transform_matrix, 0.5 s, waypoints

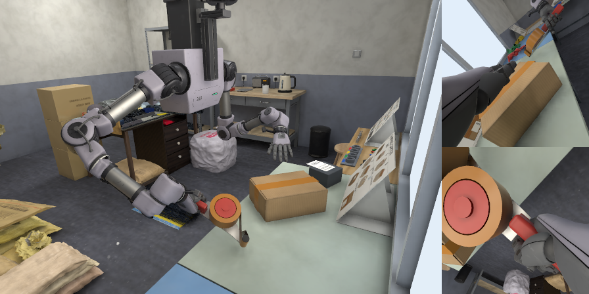R 237 -275 142, -1 100 -6, -9 -6 -99, 0, tips 28 76 92, 24 88 124, 5 28 79, -11 33 63, -27 38 68. L 359 147 134, 11 -26 -96, -37 89 -28, 29, tips 55 -104 75, 30 -143 97, 5 -154 102, -20 -141 102, -45 -123 84. Base. Camera 748 -971 646, -50 79 -35, 85 52 -3
right matrix: 0.996 -0.087 -0.013 0.237 0.008 -0.059 0.998 -0.275 -0.088 -0.994 -0.058 0.142; gripper: 0.000; thumb: 0.028 0.076 0.092; index: 0.024 0.088 0.124; middle: 0.005 0.028 0.079; ring: -0.011 0.033 0.063; little: -0.027 0.038 0.068
left matrix: -0.924 -0.367 0.106 0.359 -0.382 0.888 -0.256 0.147 0.000 -0.277 -0.961 0.134; gripper: 0.029; thumb: 0.055 -0.104 0.075; index: 0.030 -0.143 0.097; middle: 0.005 -0.154 0.102; ring: -0.020 -0.141 0.102; little: -0.045 -0.123 0.084
base: 0.000 0.000 0.000

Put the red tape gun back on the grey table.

right matrix: 0.981 0.187 0.044 0.229 0.030 -0.374 0.927 -0.345 0.190 -0.908 -0.373 0.061; thumb: 0.029 0.088 0.080; index: 0.024 0.082 0.125; middle: 0.005 0.026 0.077; ring: -0.011 0.034 0.055
left matrix: -0.924 -0.367 0.106 0.359 -0.382 0.888 -0.255 0.146 0.000 -0.276 -0.961 0.134; middle: 0.005 -0.153 0.103; ring: -0.020 -0.144 0.098; little: -0.044 -0.124 0.084
